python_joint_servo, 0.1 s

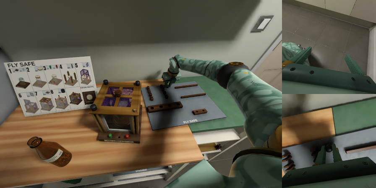R joints 83 50 -93 54 -115 73 2, 603 -483 847, 20 -6 -98, -28 -96 0, 20. L joints -5 25 -55 39 70 -63 17, -97 336 468, -71 -1 -71, 12 98 -13, 110. Torso joints 312. Base. Head -27 44. Camera 149 -37 1352, 64 -32 -70, -45 -89 0
right.servo_j([1.457, 0.878, -1.620, 0.951, -1.998, 1.275, 0.040])
right.gripper.move(0.020)
left.servo_j([-0.084, 0.439, -0.955, 0.684, 1.222, -1.107, 0.290])
left.gripper.move(0.110)
torso.move(0.312)
base.move(0.000, 0.000, 0.000)
head.move(-0.465, 0.773)

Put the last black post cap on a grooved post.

right.gripper.move(0.000)
